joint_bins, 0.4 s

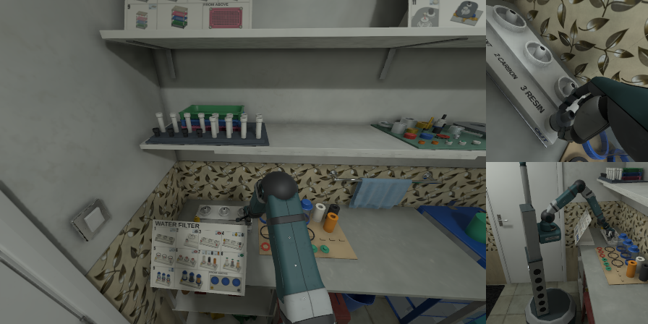R joints 7 45 106 -8 0, 642 -51 70, 0 0 -100, 99 -12 0, 14, tips 4 27 124, 23 66 125, 7 45 70. Torso joints 731. Base. Camera 27 149 847, 83 -23 -50, -27 -96 0

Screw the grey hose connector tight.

128 128 128 128 128 7 131 124 128 124 132 129 128 128 128 128 128 128 128
